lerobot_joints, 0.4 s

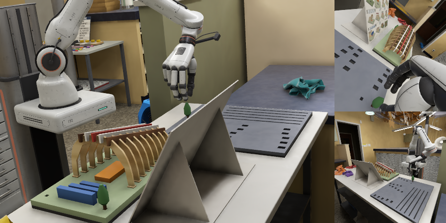R joints -51 30 97 -58 98 112, 457 310 126, 0 -2 -100, 18 -98 2, 37, tips 22 37 177, 34 95 178, 9 96 178, -14 57 94, -30 56 85. Torso joints 484. Base. Camera 1469 -928 575, -64 71 -31, 76 64 -10
{"j1.pos": -51.3, "j2.pos": 30.2, "j3.pos": 96.5, "j4.pos": -57.8, "j5.pos": 98.0, "j6.pos": 112.2, "grip.pos": 27, "thumb_x.pos": 21.6, "thumb_y.pos": 36.9, "thumb_z.pos": 176.6, "index_x.pos": 33.9, "index_y.pos": 95.2, "index_z.pos": 177.6, "middle_x.pos": 8.6, "middle_y.pos": 95.9, "middle_z.pos": 177.8, "ring_x.pos": -13.7, "ring_y.pos": 56.8, "ring_z.pos": 93.9, "little_x.pos": -30.1, "little_y.pos": 55.7, "little_z.pos": 84.7, "t1.pos": 483.6, "forward.pos": 0.0, "left.pos": 0.0, "turn_left.pos": 0.0}

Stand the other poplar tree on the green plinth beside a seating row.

{"j1.pos": -50.9, "j2.pos": 30.3, "j3.pos": 97.2, "j4.pos": -56.6, "j5.pos": 95.9, "j6.pos": 113.0, "grip.pos": 28, "thumb_x.pos": 20.9, "thumb_y.pos": 36.2, "thumb_z.pos": 176.6, "index_x.pos": 33.8, "index_y.pos": 95.2, "index_z.pos": 177.6, "middle_x.pos": 8.6, "middle_y.pos": 95.9, "middle_z.pos": 177.7, "ring_x.pos": -13.8, "ring_y.pos": 56.7, "ring_z.pos": 93.9, "little_x.pos": -30.3, "little_y.pos": 55.7, "little_z.pos": 84.1, "t1.pos": 483.6, "forward.pos": 0.1, "left.pos": 0.0, "turn_left.pos": 0.0}
